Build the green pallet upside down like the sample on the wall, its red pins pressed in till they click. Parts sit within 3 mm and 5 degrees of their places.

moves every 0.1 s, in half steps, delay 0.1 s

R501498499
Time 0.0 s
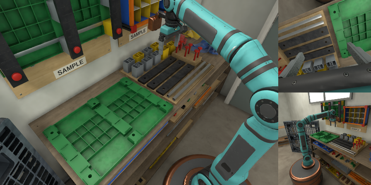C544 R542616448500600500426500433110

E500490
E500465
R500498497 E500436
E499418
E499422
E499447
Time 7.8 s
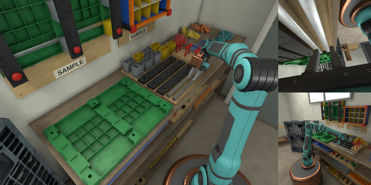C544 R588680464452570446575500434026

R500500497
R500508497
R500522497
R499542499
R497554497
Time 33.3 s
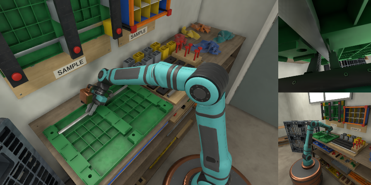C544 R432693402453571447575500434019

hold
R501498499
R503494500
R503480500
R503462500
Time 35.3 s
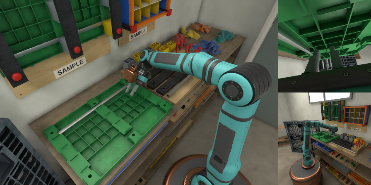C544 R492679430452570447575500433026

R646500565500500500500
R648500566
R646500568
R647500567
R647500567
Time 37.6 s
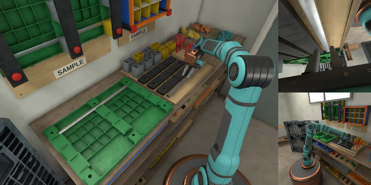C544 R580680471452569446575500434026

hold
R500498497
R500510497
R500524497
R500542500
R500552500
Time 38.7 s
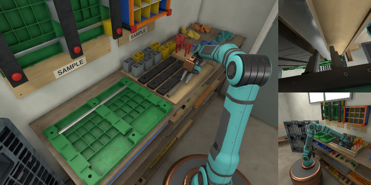C544 R580692471452569446575500434026

R500498497
R500498497500500500483
hold
hold
hold
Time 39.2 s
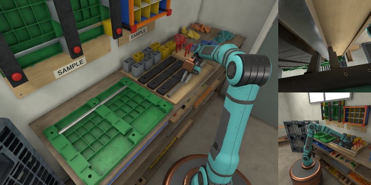C544 R580692471452569446575500434019

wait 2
R500480497
R499464496
R494446490
R486440481
R466448458
R443460433
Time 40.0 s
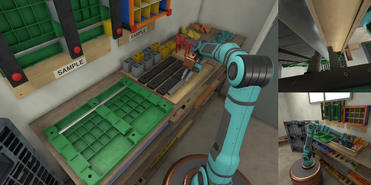C544 R579685470452569446575500434019

R419472406
R408478389
R401484382
R398486379
R395490379
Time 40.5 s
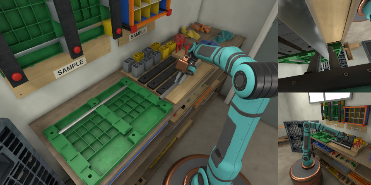C544 R562679451452569446575500434019

R395490379
R397492378
R397492377
R397494377
R395494379
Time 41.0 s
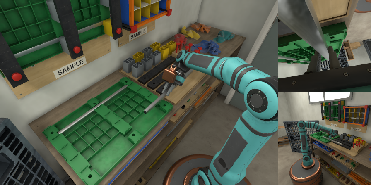C544 R540678425452569446575500434019

R396494379
R397494380
R398494379
R398494379
R397498378
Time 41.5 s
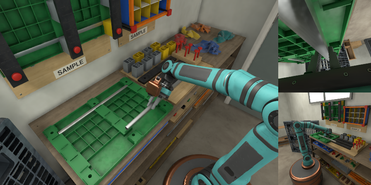C544 R517678399453570446575500434019

R397502380
R397508380
R401516382
R409522391
R419526406
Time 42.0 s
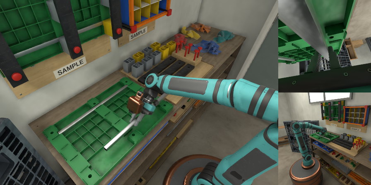C544 R494680373453570446575500434019

R441524430
R459518451
R479508473
hold
hold
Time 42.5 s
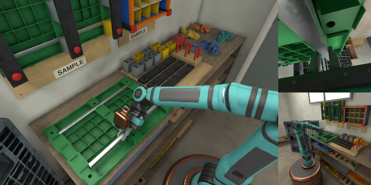C544 R481685358452569446575500434019

hold
hold
hold
R501498501
R503498503
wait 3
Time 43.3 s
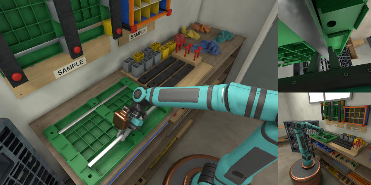C544 R481685358452569446575500434019

hold
R504500502
R504504502503500500500
R504508502
R503510500
R503510500501500499500
R503512500
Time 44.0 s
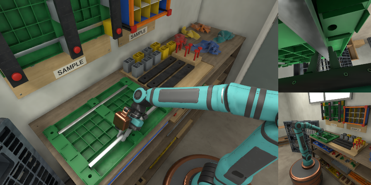C544 R481687358452569446575501434019

R503512500
R503512500
R503510500
R503510500
R503510500
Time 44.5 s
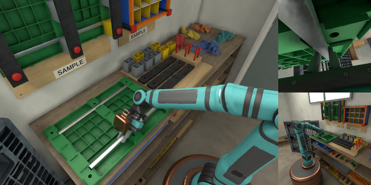C544 R482690358452570446575500434019

R501510499
R501510499
R503508500
R503504500
hold
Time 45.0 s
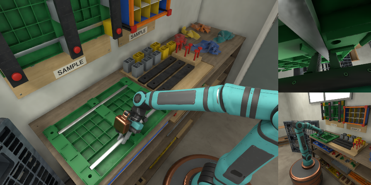C544 R482693358452570446575500434019

hold
R503500500500500500510
R503500500500500500507
hold
hold
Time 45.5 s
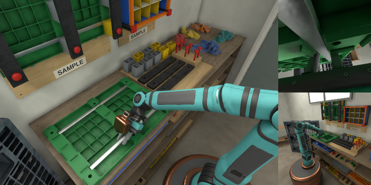C544 R482693358452570446575500434026

R501492499
R501476499
R501454501
R501434504501502501500
R503430521500508500540
R506438551500518500540
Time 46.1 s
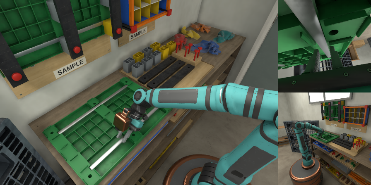C544 R482687359452570447575500433026

R510450588501530499540
R514458623501540499528
R515464645501548499500
R515470658501552498500
R517474662503554500500
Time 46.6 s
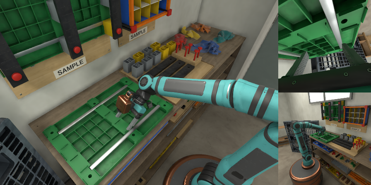C544 R483676378442570458558500419086

R519476663503554499500
R519476664503556499500
R520478665501556498500
R520480665503556499500
R521480666502556498500
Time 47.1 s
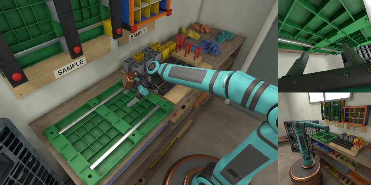C544 R487671413431571484522500402086

R522482666502556498500
R523484665502556498500
R525486665502556498500
R524488666502556498500
R526492666502556498500
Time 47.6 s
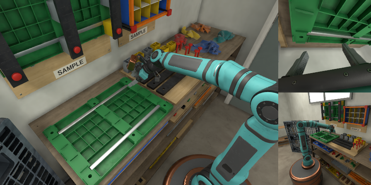C544 R492667449432572513481500402086

R526494665501556498500
R526496657502552499500
R523498644502548499500
R520500620502540499500
R515500588502532499500
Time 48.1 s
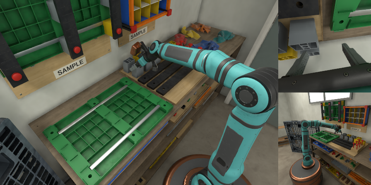C544 R497667484443573537445500416086

R509498556502520499500
R506498526
hold
R500498500501502501500
hold
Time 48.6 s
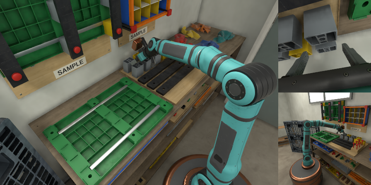C544 R499667497450574545433500425086

hold
hold
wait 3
R499496496
hold
hold
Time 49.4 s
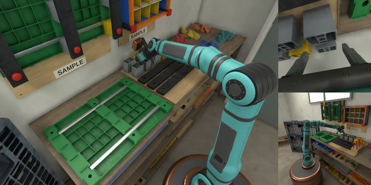C544 R499667496449573546433500426086

hold
R501512499
R501528499500498500500
R501548499
R501560499
R501558499
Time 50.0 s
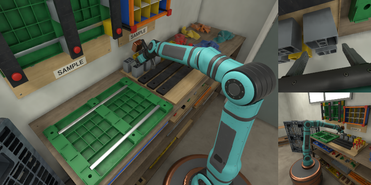C544 R499671496449573545434500425086

R500546497
R500528497
hold
hold
hold
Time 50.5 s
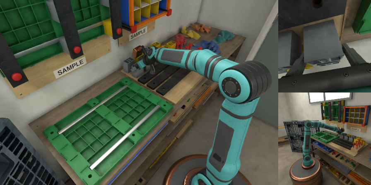C544 R499680496449573545434500425086

R501496499500500500483
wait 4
R500498497500500500493
hold
hold
R500482497
R498464494
